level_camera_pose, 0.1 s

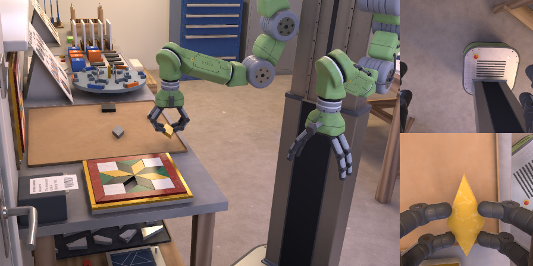R -75 630 1462, -1 100 0, 98 1 21, 24, tips 18 -21 130, 18 19 131, -18 19 131, -18 -20 131. L 335 544 1093, 0 100 0, -76 0 65, 126, tips 18 74 147, 18 -74 147, -18 -74 147, -18 74 147. Base. Camera 682, 2 40 92, 100 -5 0
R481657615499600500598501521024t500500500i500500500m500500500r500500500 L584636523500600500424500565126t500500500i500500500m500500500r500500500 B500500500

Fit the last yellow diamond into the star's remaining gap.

R479656605499600500598501517010t500506497i500488494m500486493r500514493
